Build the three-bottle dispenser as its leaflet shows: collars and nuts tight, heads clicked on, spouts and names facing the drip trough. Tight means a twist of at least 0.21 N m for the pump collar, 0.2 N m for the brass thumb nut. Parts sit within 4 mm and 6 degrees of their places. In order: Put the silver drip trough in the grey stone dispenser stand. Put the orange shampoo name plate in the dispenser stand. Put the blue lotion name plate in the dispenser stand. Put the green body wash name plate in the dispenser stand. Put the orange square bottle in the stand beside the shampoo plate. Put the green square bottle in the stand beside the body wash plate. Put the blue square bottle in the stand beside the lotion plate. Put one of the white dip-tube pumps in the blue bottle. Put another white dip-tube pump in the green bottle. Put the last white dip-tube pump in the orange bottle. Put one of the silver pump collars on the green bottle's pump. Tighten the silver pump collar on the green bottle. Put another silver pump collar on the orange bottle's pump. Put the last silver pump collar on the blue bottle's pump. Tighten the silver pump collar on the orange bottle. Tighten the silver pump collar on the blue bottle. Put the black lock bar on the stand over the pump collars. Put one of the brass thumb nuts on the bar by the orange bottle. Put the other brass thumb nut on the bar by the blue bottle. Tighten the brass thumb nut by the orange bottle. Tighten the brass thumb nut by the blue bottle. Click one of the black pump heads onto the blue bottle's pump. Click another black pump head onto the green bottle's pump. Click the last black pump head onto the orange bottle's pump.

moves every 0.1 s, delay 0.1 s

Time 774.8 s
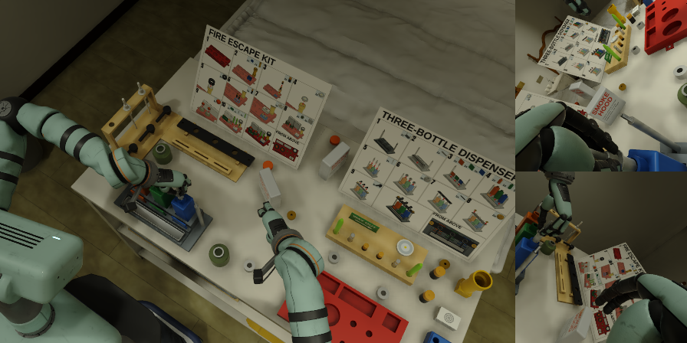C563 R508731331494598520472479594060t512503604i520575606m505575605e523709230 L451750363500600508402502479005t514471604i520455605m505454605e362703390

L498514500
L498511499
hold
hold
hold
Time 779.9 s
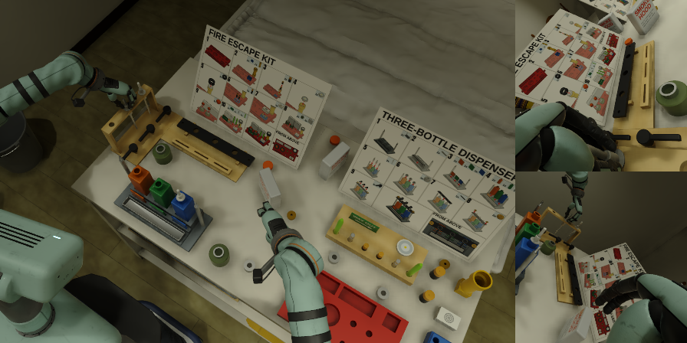C563 R508731331494598520472479594060t512503604i520575606m505575605e523710230 L404761440500600500402500479008t513472605i520452606m505453606e327717387

L500499499t500493498i500503499m500503498
Lt501488496i499504498m499505497
Lt501486496m499506497
Lt501489497i499503498m500505498
hold
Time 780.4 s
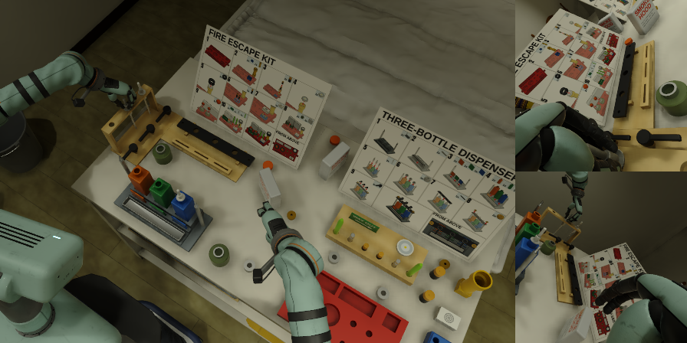C563 R508731331494598520472479594060t512503604i520575606m505575605e523710230 L404761440500600500402500479005t513471605i520453606m505454606e327717387

L499497499i499504498
L499487499
L500475499
L500461499
L500449498i499505498m499506497
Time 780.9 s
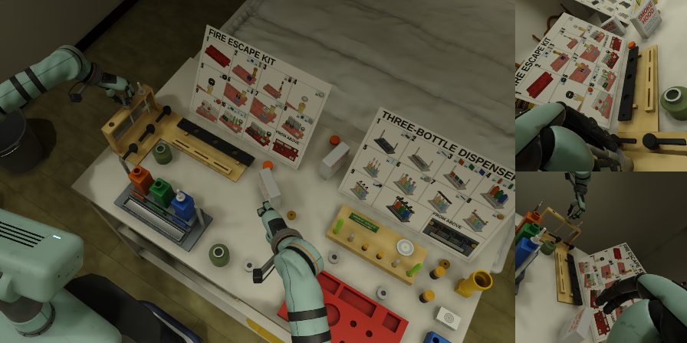C563 R508731331494598520472479594060t512503604i520575606m505575605e523710230 L404751440500600500402500479005t513471605i520453605m506454606e328713387

L500444498
L500446498
L502456494500502500500t500489496
L505469488500505500500
L511479474500508500500t501488496i498505498e503489499
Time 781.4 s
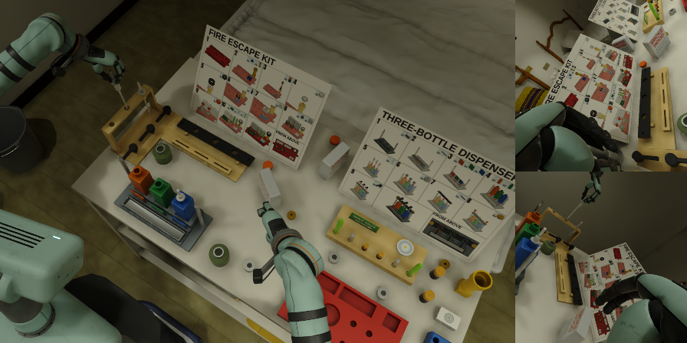C563 R508731331494598520472479594060t512503604i520575606m505575605e523710230 L405728438500600500402500482005t513471605i521453605m505454606e331705387

L518486459500510500500
L522490450500511500500i498506498
L524493445500511499500t500488496m499506497
L525495444500510499500
L526497444500509499500
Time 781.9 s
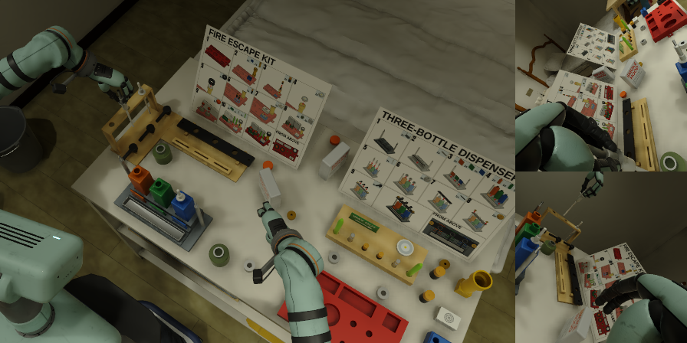C563 R508731331494598520472479594060t512503604i520575606m505575605e523710230 L417721411501600501400500502005t513470604i520453605m505454606e330700386

L526498443499510500500
L526499443499510500500
L525502445499510499500e518496505
L523503448499511499500
L518505458500512499500
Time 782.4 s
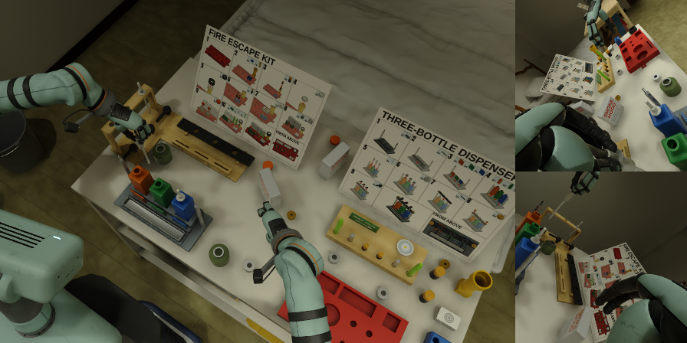C563 R508731331494598520472479594060t512503604i520575606m505575605e523710230 L430722384501600501402501519005t513470604i520453605m505454605e336698387

L512507470500511499500
L506505485499506499500t500490497i499506498
L501501495t499491497i499505498m501505498
Lm501504498
hold
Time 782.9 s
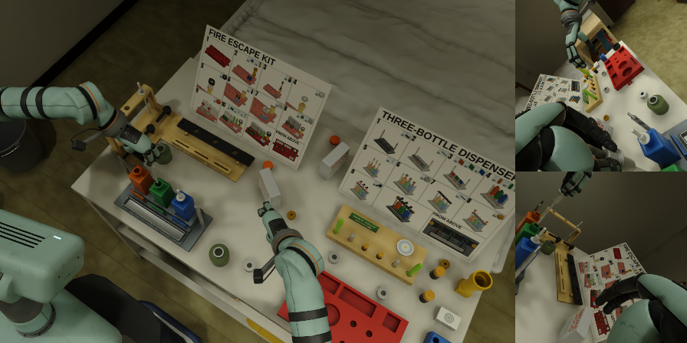C563 R508731331494598520472479594060t512503604i520575606m505575605e523710230 L435724373502600501405501531005t513471604i520453605m506454606e342699388

hold
hold
hold
L498499500
hold
hold
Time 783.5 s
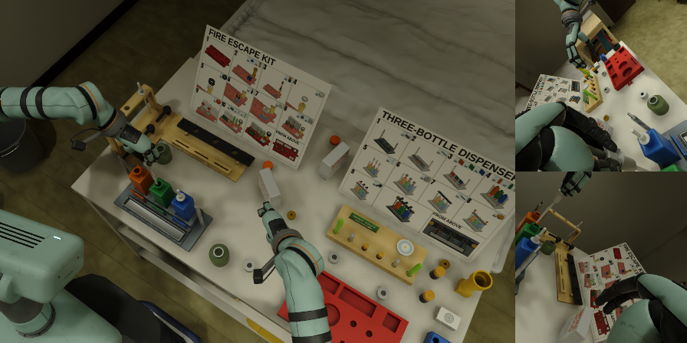C563 R508731331494598520472479594060t512503604i520575606m505575605e523710230 L435725373502600501405502531005t513471604i520453605m506453606e342699388

hold
L499498499501500501500
L500498498502500502500
L500500498502500502500
L499503499
L499504499
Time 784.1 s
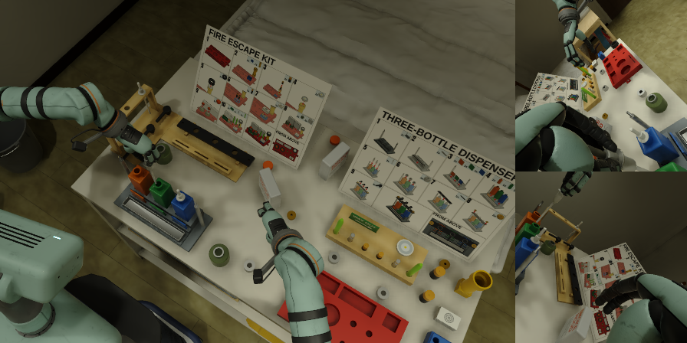C563 R508731331494598520472479594060t512503604i520575606m505575605e523710230 L435725373500600503405499531005t513471604i520453605m506453606e343698388

L498504500
L498503500
L499503499
L499504499
L499504499
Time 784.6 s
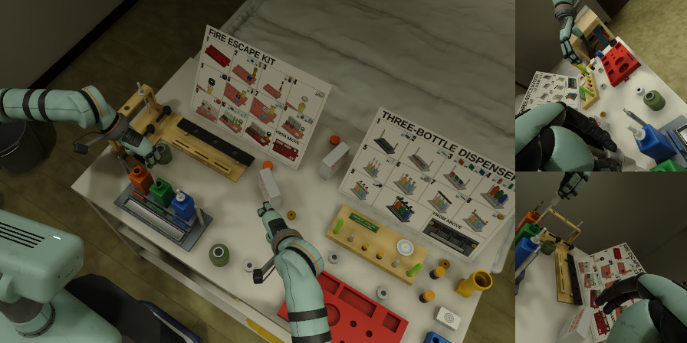C563 R508731331494598520472479594060t512503604i520575606m505575605e523710230 L435727373499600503405499531005t513471604i520453605m506453606e343700389

L499502500
hold
L499499499
hold
Lt501491498i499504499
L499507499
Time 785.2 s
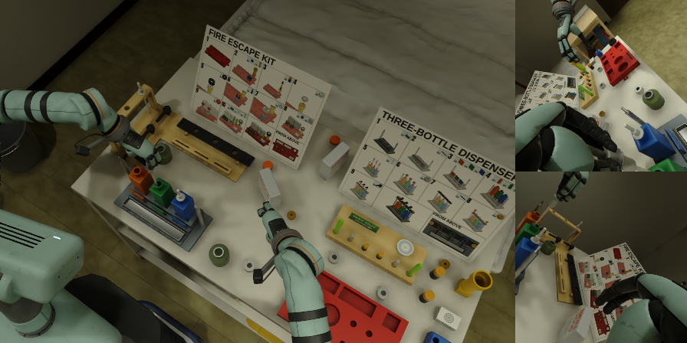C563 R508731331494598520472479594060t512503604i520575606m505575605e523710230 L435729373499600503405499531005t513471604i520453605m506453606e343700389

L498521500
L498530500501500500500
L498532500
L499528499
L499521499
